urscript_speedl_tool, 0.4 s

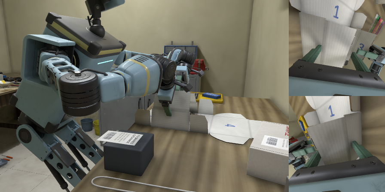R 110 252 916, 24 75 61, -26 66 -71, 96. L 158 248 1045, -24 74 -62, -26 -67 -69, 96. Base. Camera 353, 0 24 97, 100 0 0

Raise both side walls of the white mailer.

speedl(in_tool([-0.001, 0.000, 0.003, 0.00, 0.00, 0.00]), a=5) # right
rq_move(33) # right
speedl(in_tool([-0.001, 0.000, 0.004, 0.00, 0.00, 0.00]), a=5) # left
rq_move(33) # left
set_base([0.000, 0.000, 0.000])
